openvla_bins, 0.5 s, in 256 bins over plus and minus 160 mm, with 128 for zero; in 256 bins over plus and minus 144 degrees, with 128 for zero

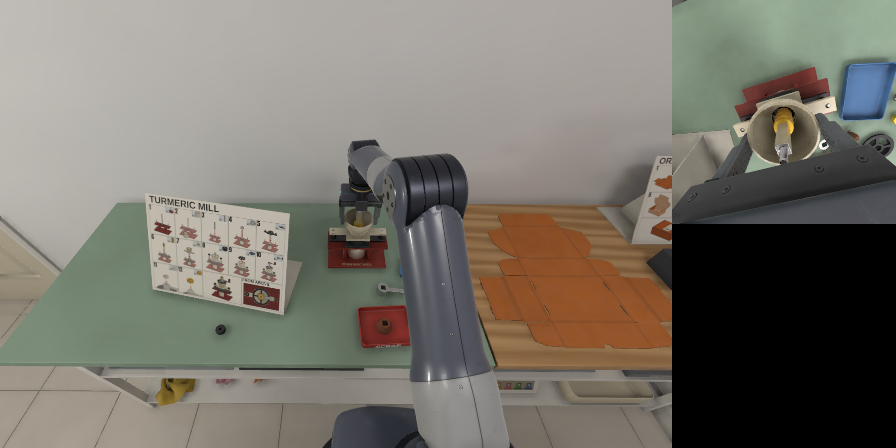R 68 -12 868, 0 70 72, 100 1 0, 88. Base. Camera 781, 0 -70 -71

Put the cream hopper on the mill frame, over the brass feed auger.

128 132 131 128 128 128 172 128 128 128
